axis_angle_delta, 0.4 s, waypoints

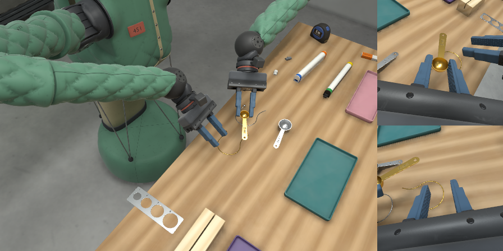R 658 -192 63, 79 9 -60, 12 -99 0, 36. L 670 -83 89, 50 -68 -54, -81 -59 0, 27. Camera 933 -642 782, -40 47 -79, 75 66 1

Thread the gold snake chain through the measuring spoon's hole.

right position: 0.0 -0.1 0.0; rotation: 0.04 0.87 -0.50 0.6
left position: 0.0 -0.1 -0.1; rotation: -0.94 -0.01 0.34 0.1; gripper: 0.0
